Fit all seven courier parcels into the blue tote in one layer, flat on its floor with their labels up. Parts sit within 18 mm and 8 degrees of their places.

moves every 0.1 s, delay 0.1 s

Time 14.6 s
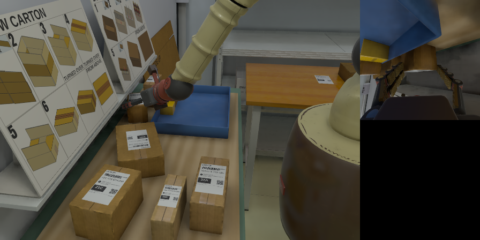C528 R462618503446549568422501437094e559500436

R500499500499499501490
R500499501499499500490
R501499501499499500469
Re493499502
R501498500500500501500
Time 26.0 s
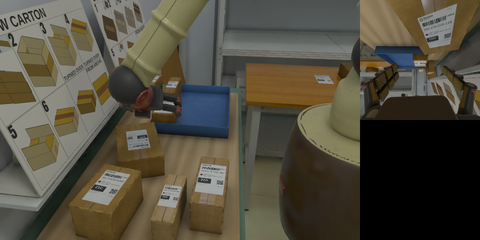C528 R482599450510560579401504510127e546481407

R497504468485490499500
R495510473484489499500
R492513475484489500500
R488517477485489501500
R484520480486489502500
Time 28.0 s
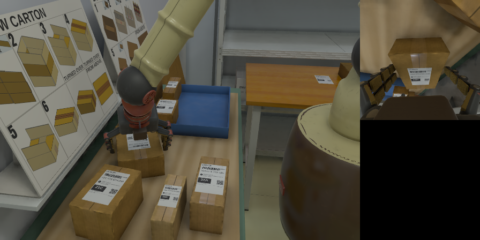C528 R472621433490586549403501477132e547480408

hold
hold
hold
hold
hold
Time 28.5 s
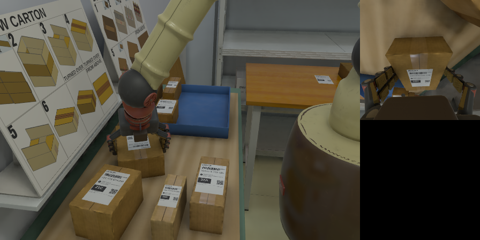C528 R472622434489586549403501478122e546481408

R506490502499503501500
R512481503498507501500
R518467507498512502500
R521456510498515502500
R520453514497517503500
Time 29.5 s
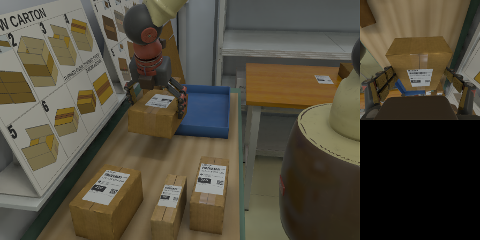C528 R486595447506591541403495526121e562465416

R516485538498519501500
R515489540498519501500
R515493541498518500500
R515496542498518500500
R516498543498519500500
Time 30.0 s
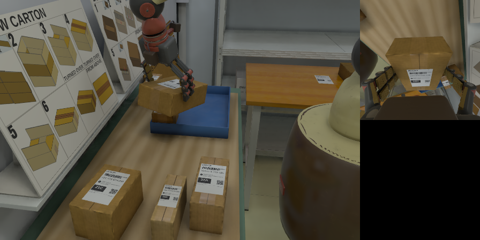C528 R494590467518593531419496558121e564462427

R516499544499519499500e491511524
R516500545499518499500e489513525
R515501545500518499500e488513527
R515501545500518498500e487513528
R516502544500518497500e486516530
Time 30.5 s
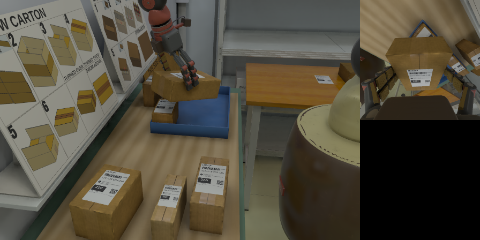C528 R501592492528594519445500584121e561467440

R515503545501518497500e486518531
R515503545501518497500e486520532
R516503544501518496500e487522533
R516503544502518496500e488524535
R515504544502518495500e488527535
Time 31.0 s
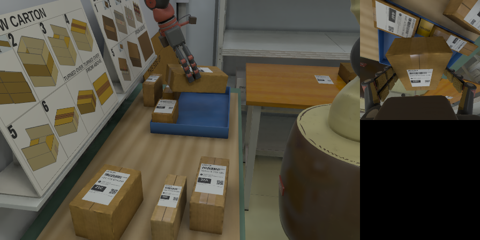C528 R509595517539592506478503597121e556476458

R515504544502518494500
R515505542503517494500
R514505539503515494500
R511503529502511495500
R507502518502507497500
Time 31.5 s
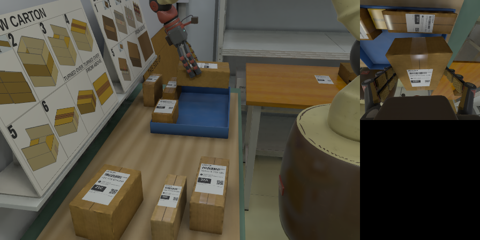C528 R516599541548587494511501599121e551490477

R504499507
hold
hold
R500497499500500499500
hold
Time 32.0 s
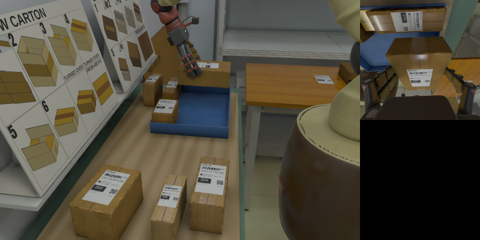C528 R518600544549587493514499599121e551494481

hold
hold
hold
R501496497
R501496496
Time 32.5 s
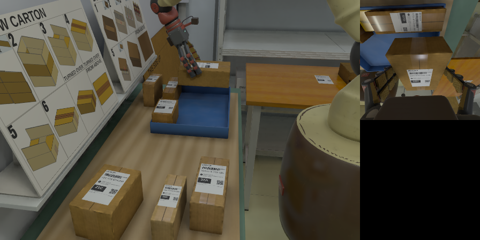C528 R518600544550586493515499599121e551494481

hold
hold
hold
R501499500499500499500
R501502500
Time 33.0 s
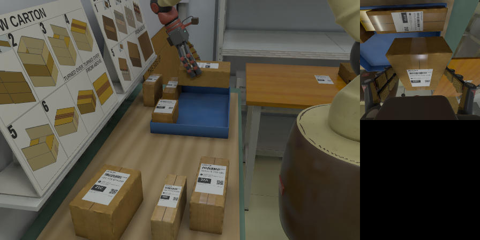C528 R518600544550586493515500599121e551494480

R501507500499500499500
R500512499
R500518499
R499522499
R500520499
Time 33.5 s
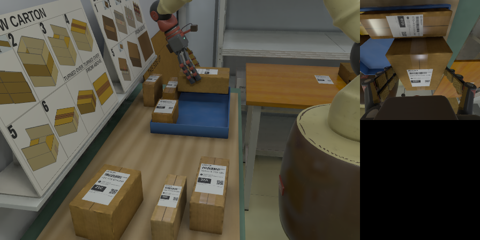C528 R517608544551586492515501599121e549499483

R500515500
R501515501
R502517501
R502512500
R501505499
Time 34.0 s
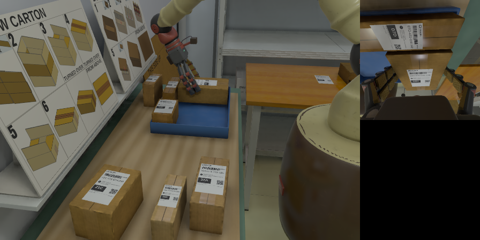C528 R517619545551586492515501599121e547506485

R500499499
hold
hold
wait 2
R501497500
R500498500
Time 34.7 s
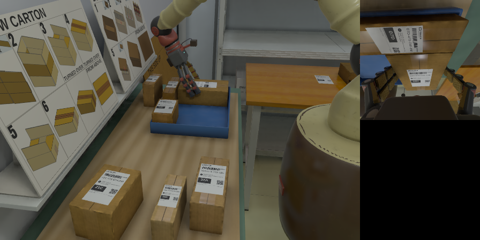C528 R517621545551586492515501599121e546507485

hold
hold
R501499499500500500515
R501499499500500500508
hold
hold
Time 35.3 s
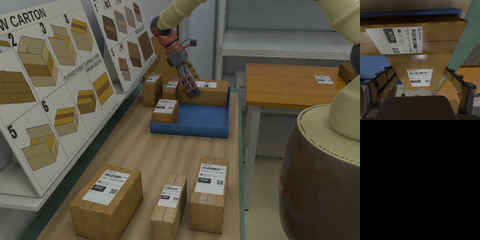C528 R517621545551586492515500599121e546507486

hold
hold
hold
hold
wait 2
R502489499500499501500
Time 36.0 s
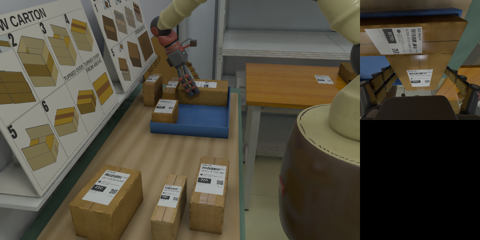C528 R517621545551586492515501599130e546508486

R503479497499498501500
R503468493499496502500
R504463487498494503460
R503460475496491505460
R503463463495489505460
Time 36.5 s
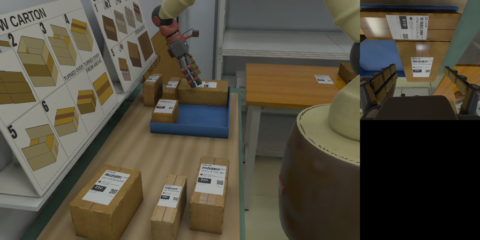C528 R518610543548587494508503600130e550497481

R502471453494487505500
R502480447493486506463
R502489444493486506500
R502493444494486506500
R502497443494486506500
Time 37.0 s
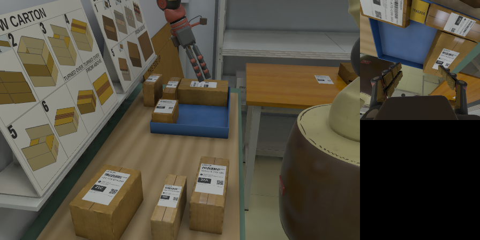C528 R519597518539592496483512598101e559476463

R501499443494486506500
R501501443494485506500
R501501443495485506500
R501502442495485505500
R501502442495485505500
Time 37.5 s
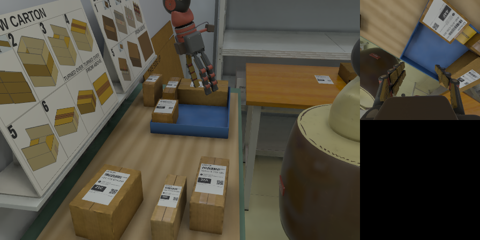C528 R519597488530595498455516588088e568465446

R501503443495486506500
R501503443495486506500
R502504443496485506500
R501504443497485506500
R501504443497485506500
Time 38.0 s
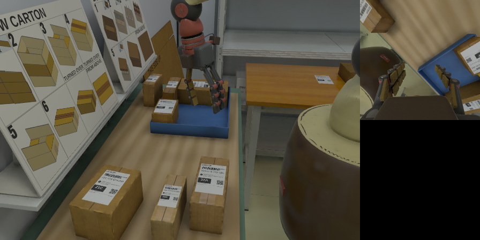C528 R520599457520598499430515570088e577459431

R501504444496484505500
R501504444497484505500
R501504444497485506500
R501505444497485506500
R501505445498485505500
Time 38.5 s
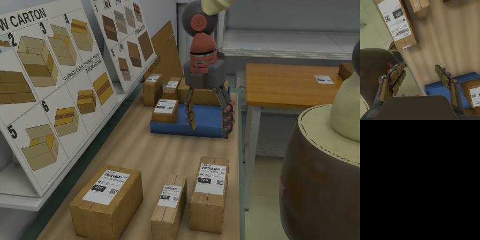C528 R520602426511599501412509546088e584456419

R500506447498485505500
R500508451498486505500
R501507463498489504500
R501504476499493503500
R500501488
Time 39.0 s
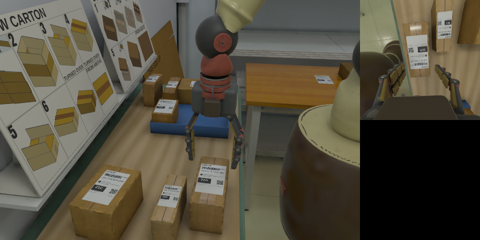C528 R520606400502600502402501522088e586457412

R500500497498499500500
hold
hold
hold
hold
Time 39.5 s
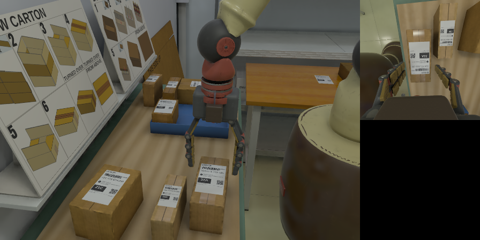C528 R520607397501600500402501519088e586457411

hold
R501499502
hold
hold
hold
R501507501
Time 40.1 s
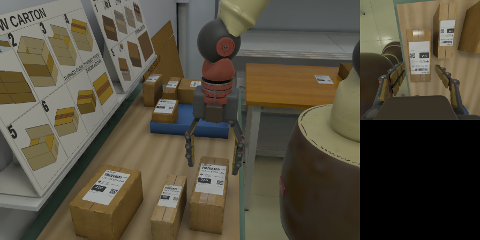C528 R520607397501600500402501519088e586457411

R501516502501501501470
R501519502
R501515501500500500500
R501508501
hold
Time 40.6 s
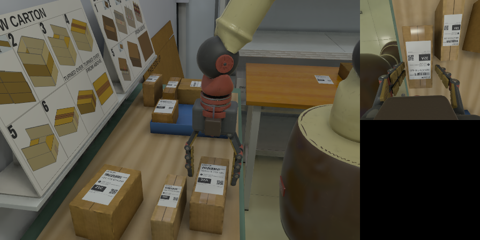C528 R520615397501600501402501520088e580460410

R502498501
hold
hold
hold
R505494508500503499500
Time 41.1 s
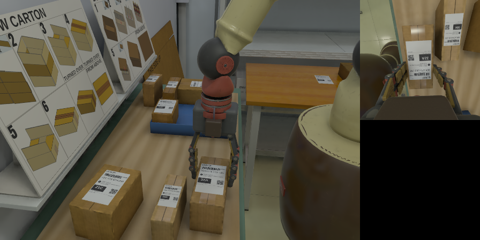C528 R520615397501600501402501520071e580461409

R511489516500507498500
R518484527500512497500
R523481535501515497500
R522481539501517498500
R518484540502519499500
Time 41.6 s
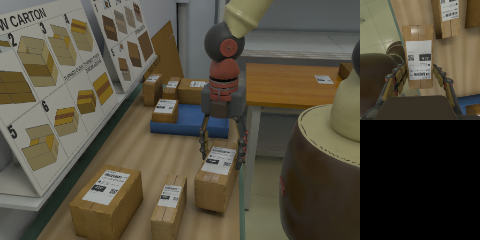C528 R528609410505600501408504538071e587457414

R513487539502519499500
R508487538502519500500
R504488537502519501500
R502488537502519501500
R500488536501519501500
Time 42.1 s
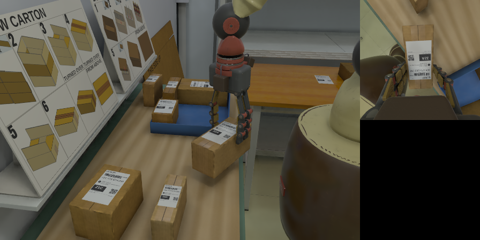C528 R533603430505600501427503569071e596454419

R498488536501519501500
R498489536502519501500
R497490535502519502500
R496490535501519502500
R496489535501519502500
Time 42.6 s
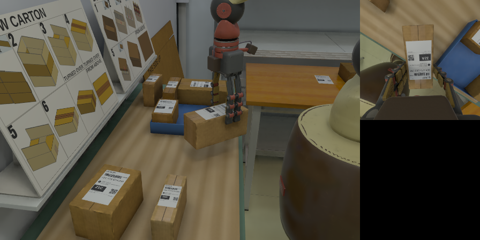C528 R531598449503600500456501590071e597453423

R496489535501519502500
R495490535501519501500
R495491535501519501500
R494492535501519502500
R493494533501518501500
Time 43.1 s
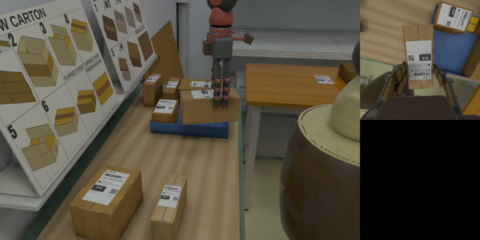C528 R529594468501600500491500600071e594453428

R492496531500517501500
R492498524500513501500
R495499516501508501500
R498498507
R500497501501501501500
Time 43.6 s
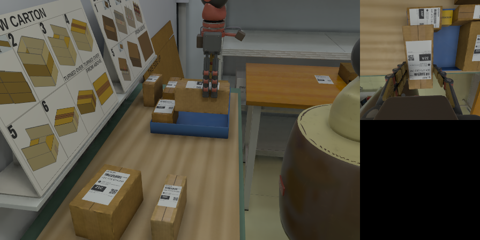C528 R525594481500600500515500599071e589455435

hold
Re503509498
R501498499500500500500
hold
Re500505499
